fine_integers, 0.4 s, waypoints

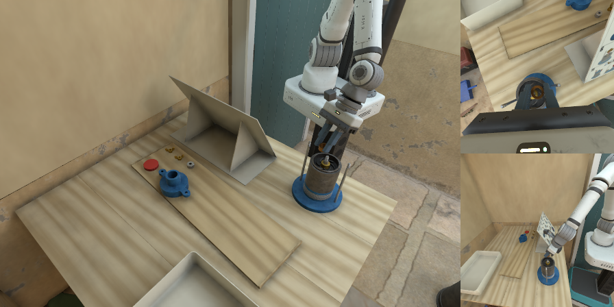R 426 357 209, 47 0 -88, -9 -99 -5, 26. Base. Camera 1021 757 778, -41 -62 -67, -84 55 0
42630,35718,20853,-30224,1514,-7479,2556,0,0,0

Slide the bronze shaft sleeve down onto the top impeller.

37190,36812,21784,-29388,-2851,-8771,0,3,1,0
